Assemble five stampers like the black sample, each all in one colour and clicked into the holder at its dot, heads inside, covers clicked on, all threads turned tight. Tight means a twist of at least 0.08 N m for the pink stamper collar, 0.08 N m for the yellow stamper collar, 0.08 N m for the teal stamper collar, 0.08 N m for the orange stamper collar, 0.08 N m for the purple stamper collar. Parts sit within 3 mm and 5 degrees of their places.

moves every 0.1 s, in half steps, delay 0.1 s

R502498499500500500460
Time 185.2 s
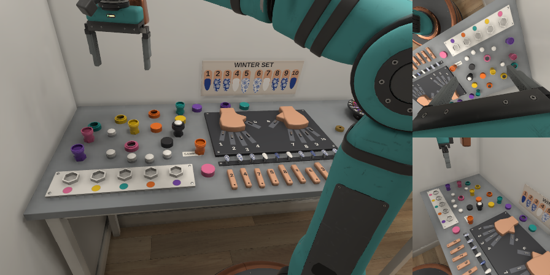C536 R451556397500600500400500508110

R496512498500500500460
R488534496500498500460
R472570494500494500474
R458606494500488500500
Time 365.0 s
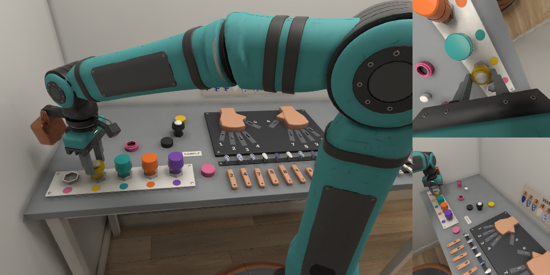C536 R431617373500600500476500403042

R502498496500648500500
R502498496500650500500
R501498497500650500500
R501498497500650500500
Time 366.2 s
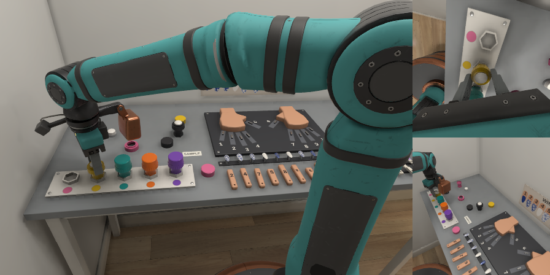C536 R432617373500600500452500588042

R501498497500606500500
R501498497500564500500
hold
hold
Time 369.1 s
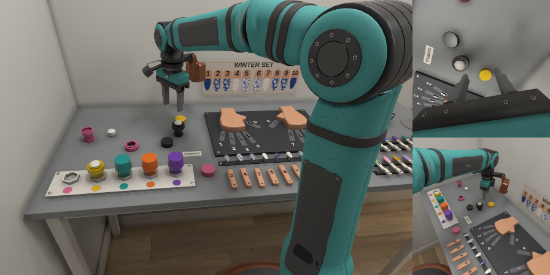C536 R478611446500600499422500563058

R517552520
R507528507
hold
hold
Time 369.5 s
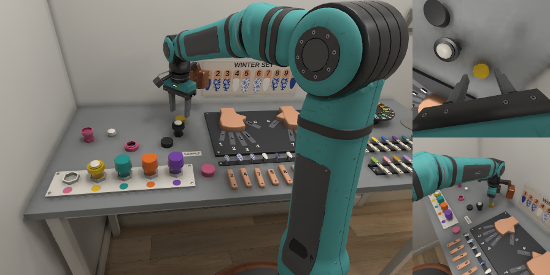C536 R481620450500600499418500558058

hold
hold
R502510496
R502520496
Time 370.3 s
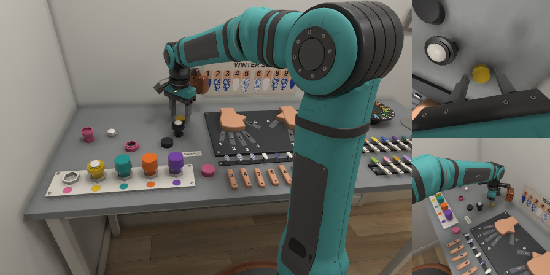C536 R481626450500600500418500558058

hold
hold
hold
R501498497503500501460
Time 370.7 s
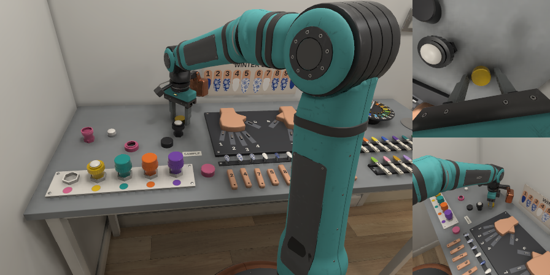C536 R481627450500600500418500558058

R501498497503500501460
R501498497500500500460
R502496499500500500490
R502496499500500500490
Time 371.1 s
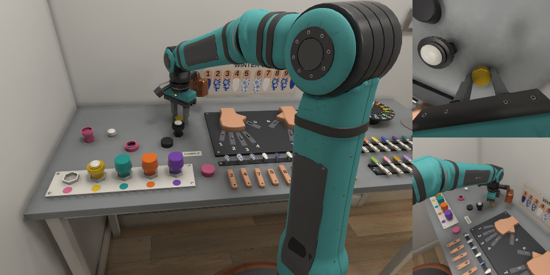C536 R481627450500600500418500558040

R502496499500500500490
hold
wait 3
R500472496
R495446489
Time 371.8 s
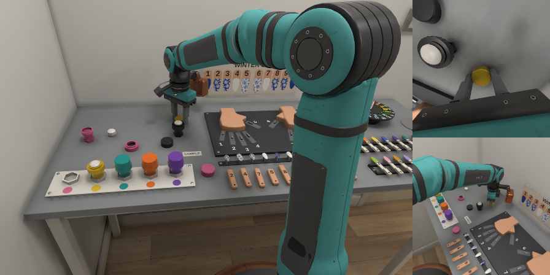C536 R481627450500600500418500558040

R480412465
R464396435
R441396404
R426410381
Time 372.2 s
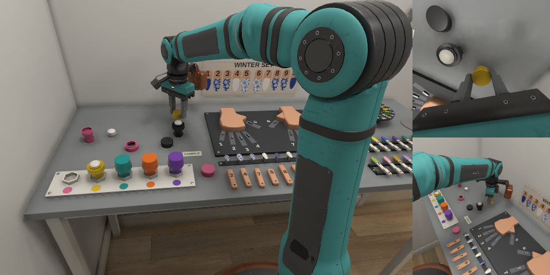C536 R477615445500600500418500558040

R416432364
R409452354
R408470348
R407484346
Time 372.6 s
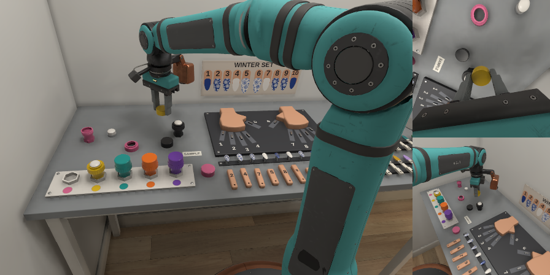C536 R465605425501600501418500558040

R404494345498498501500
R404498345
R403504344
R404508345
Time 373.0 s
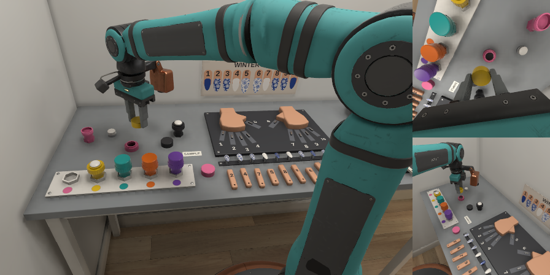C536 R452603404501600501418500557040

R409512354
R418516367
R436522396
R455528426
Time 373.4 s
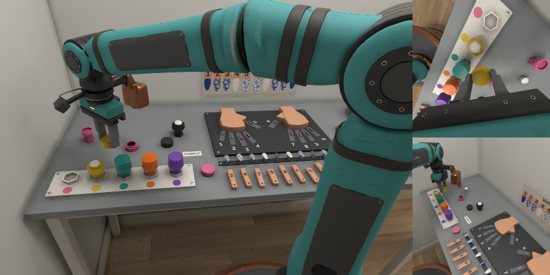C536 R436605380501600501418500557040

R476522458
R489514479
hold
hold
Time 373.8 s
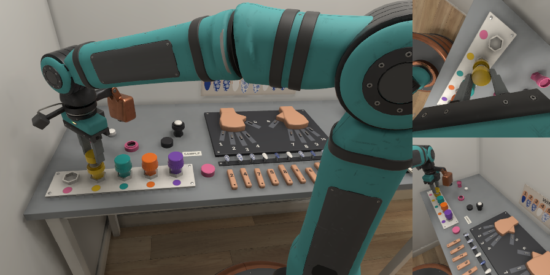C536 R432609373500600500418500557040

hold
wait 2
R502508499
R502518499
R502522499
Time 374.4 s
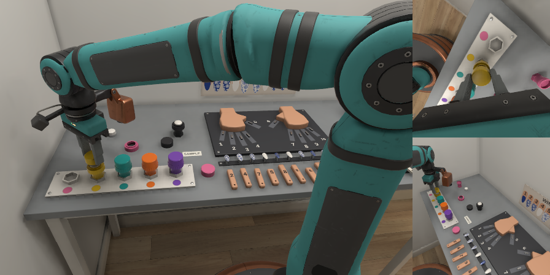C536 R432610373500600500418500557040

R502522499
R501522497
R501524497
R501524497
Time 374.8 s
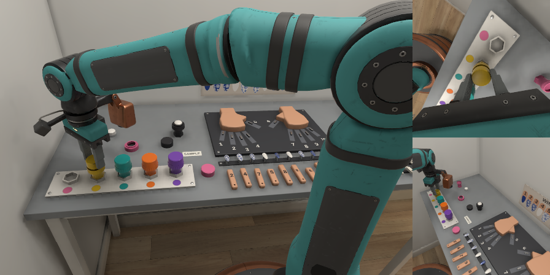C536 R432613373500600500418500557040

R502524499
hold
hold
hold
R502514499
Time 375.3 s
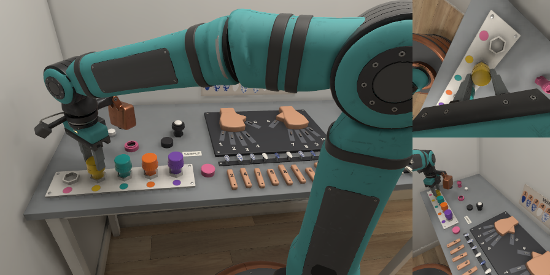C536 R431614373500600500418500557040

R502506499
R502500499
R502494499
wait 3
R503494498501500502514
hold
hold
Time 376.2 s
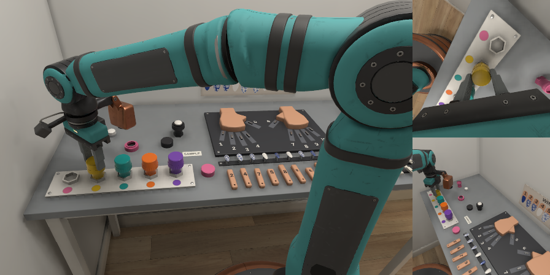C536 R431614373500600500418500557053

R501496497
R499494498
R498474501500498500500
R495452510500492500500
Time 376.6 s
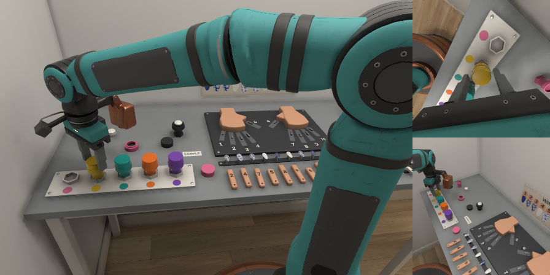C536 R431613373500600500418500557054

R477434546500476500500
R458432583500456500500
R440446621500434500500
R429466642500418500500
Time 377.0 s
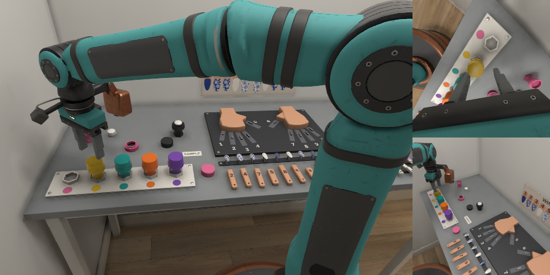C536 R428604380500600500411500545054

R424488653502410499500
R424512653502408499500
R432536638503418501500
R442556618501430502500
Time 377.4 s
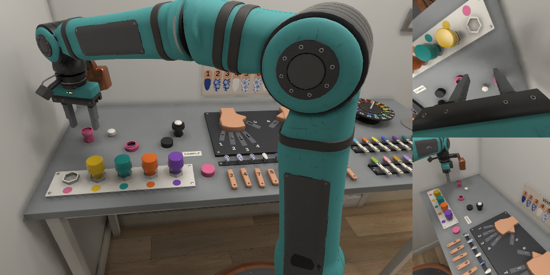C536 R416603403501600500400501500054

R461564580501452502500
R478562547501470502500
R491544520
hold
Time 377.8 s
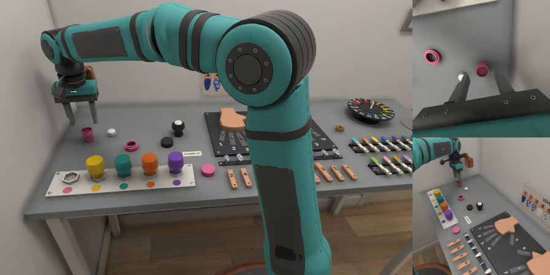C536 R409612416500600500403500474054

hold
hold
hold
hold
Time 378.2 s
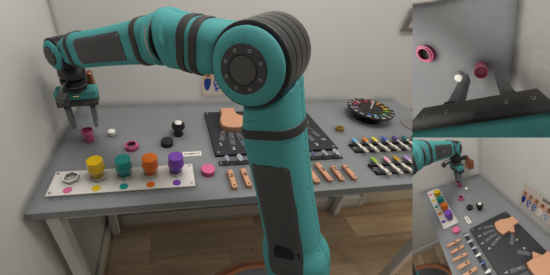C536 R409614417500600500404500473054

R501510497
R502522499
R502532499
R502534499
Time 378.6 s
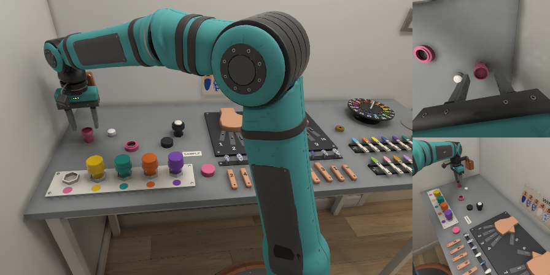C536 R409616417500600500404500473054

R502528499
R502522499
hold
hold
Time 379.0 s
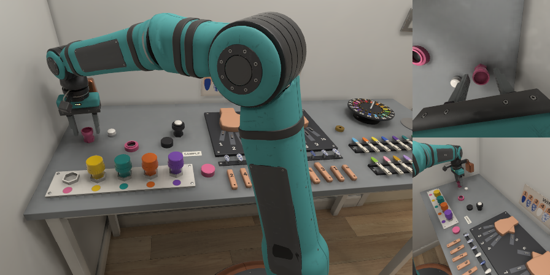C536 R409622417500600500404500473054

hold
R502498496500500500460
R502496496500500500460
R501496497500500500460
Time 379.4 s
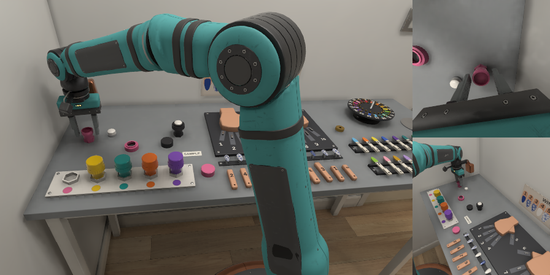C536 R409622417500600500404500473034

R502496499500500500490
R502496499500500500490
R502498499500500500490
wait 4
R501472494
R502444489
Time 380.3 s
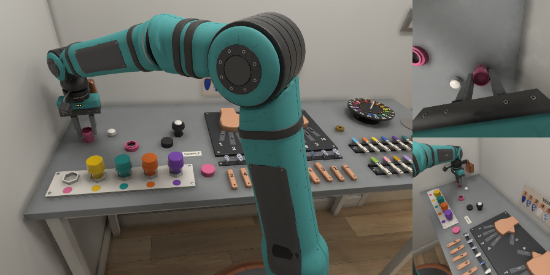C536 R409622417500600500404500473034

R506412461
R510394427
R512404385
R516424354500502500500
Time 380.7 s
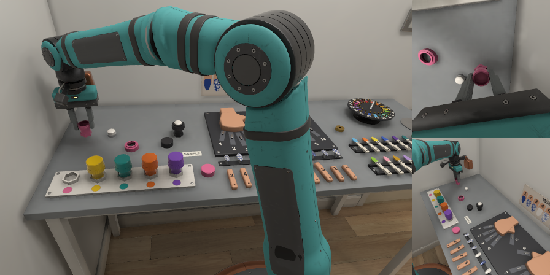C536 R410610411500600500404500473034

R519460336500502500500
R520492331
R519522341500502500500
R517544359
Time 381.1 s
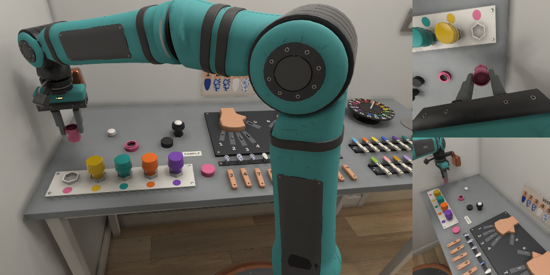C536 R412604387500600501403500474034

R514558399
R510558437
R506542468
hold
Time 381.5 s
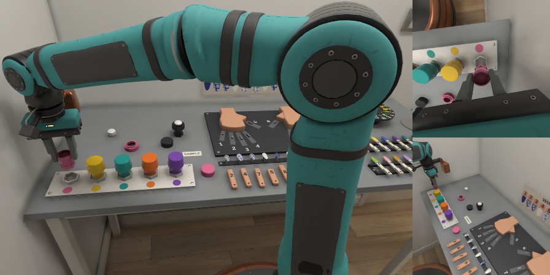C536 R414612371500600501403500474034

hold
hold
hold
hold
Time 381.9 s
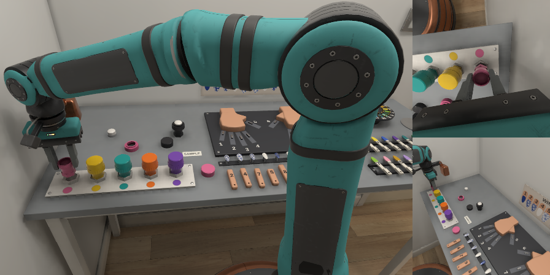C536 R414614370500600501403500474034

R500506500500498500500
R501514502500496500500
R501520502
R501520502
R502520499501498502500
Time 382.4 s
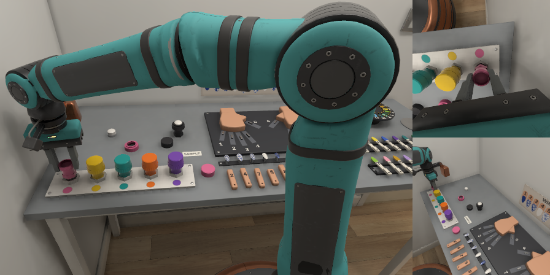C536 R414617371500600500404500473034

R502522499
R502524499
R501528497
R501534497
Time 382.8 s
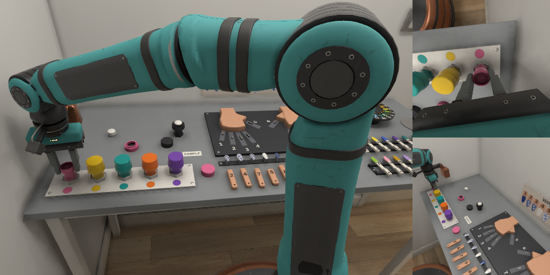C536 R414619371499600501404499472034

R501538497
hold
hold
R502528499499500498500
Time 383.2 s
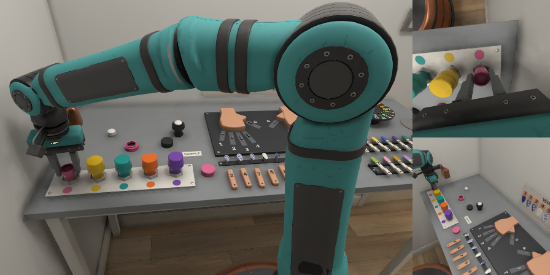C536 R414620371499600501404499472034

hold
hold
hold
R502518499
R502508499
R502500499
R502494499
R502492499
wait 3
R502492499500500500511
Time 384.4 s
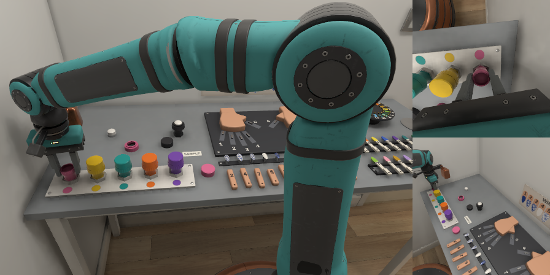C536 R414620371500600500404500472034

hold
hold
hold
R502486499
R502464499
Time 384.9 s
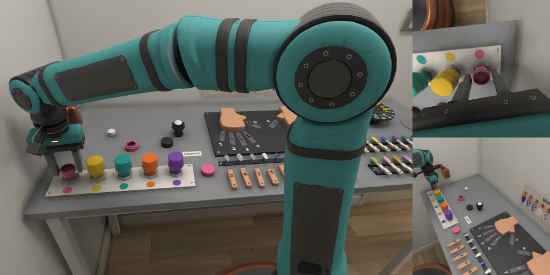C536 R414619371500600500404500472045

R506442520
R514426555
R521428596
R527440628
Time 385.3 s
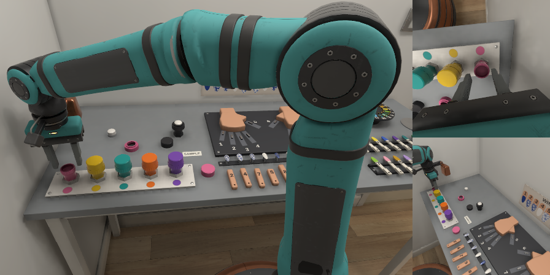C536 R415611375500600500404500472045

R530458647
R533478657
R536498660
R536516660502498499500
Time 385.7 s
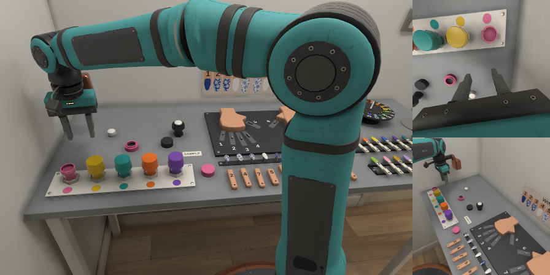C536 R419605397500600500404500472045

R534536649
R530556628
R522566595
R513566558
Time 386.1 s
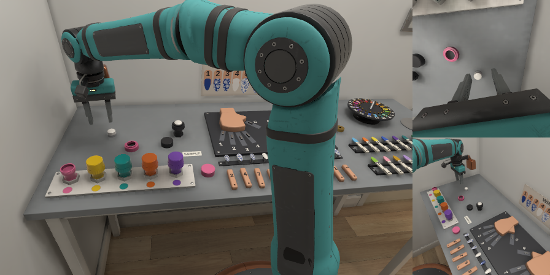C536 R424611420500600500404500471045

R508552528
hold
hold
hold
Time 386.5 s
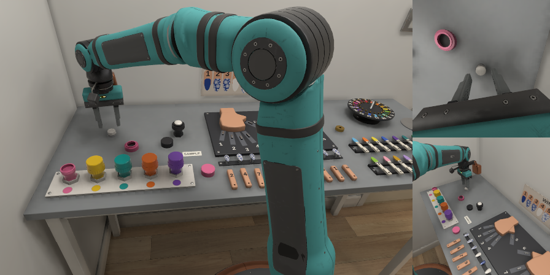C536 R425619425500600500404500471045

hold
hold
R502508499
R502518499
R502526499
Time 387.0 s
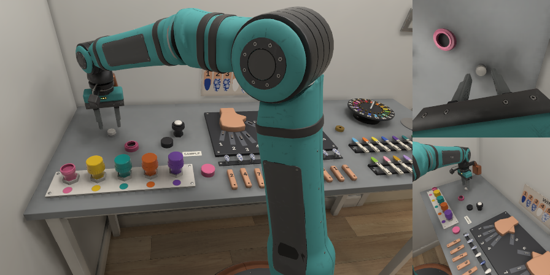C536 R425620425500600501404500471045

R502528499
R501524497
R501518497
R501510497
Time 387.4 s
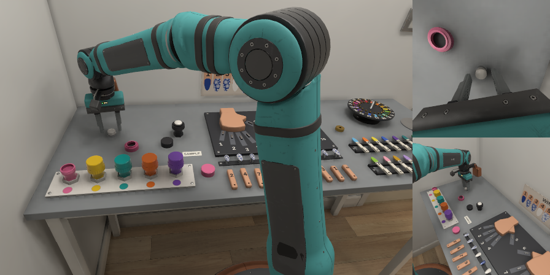C536 R425624425500600501404500471045

hold
hold
R502498499500500500476
hold
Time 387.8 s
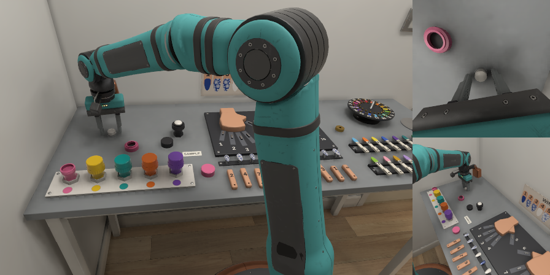C536 R425626425500600501404500471045

hold
hold
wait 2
R501470494
R499442484
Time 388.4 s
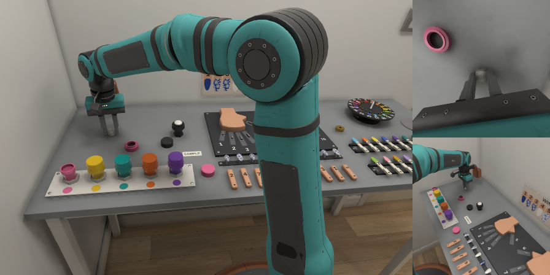C536 R425626425500600500404500471024

R493410452
R485394413
R475404371500502500500
R471424343
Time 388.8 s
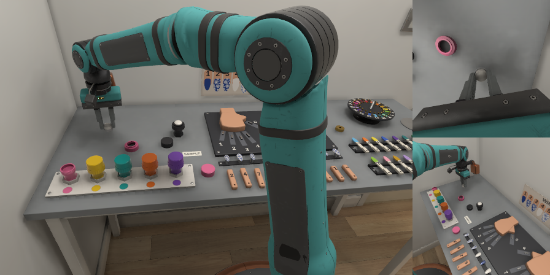C536 R423613418500600501404500471024

R468456326
R467478317
R467496322498502501500
R470506334
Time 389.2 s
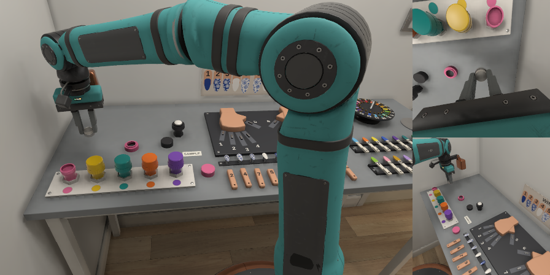C536 R418606392501600501404501472024

R477516370
R484524408
R491520449
R497514473
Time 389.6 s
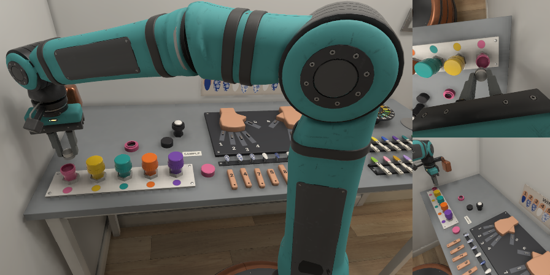C536 R414609373500600501404500473024

hold
hold
hold
hold
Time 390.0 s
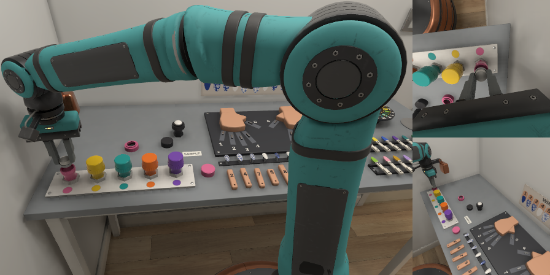C536 R414610371500600500404500473024

R501504497
R501512497
R501518497
R502520499
R502518499
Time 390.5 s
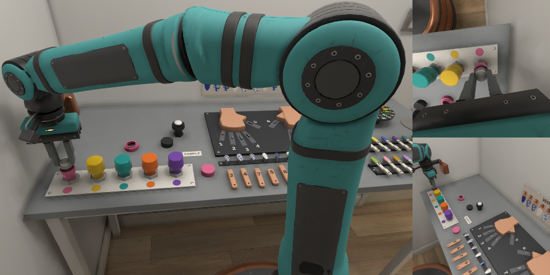C536 R414612370500600500404500473024

R502516499
R502512499
hold
hold
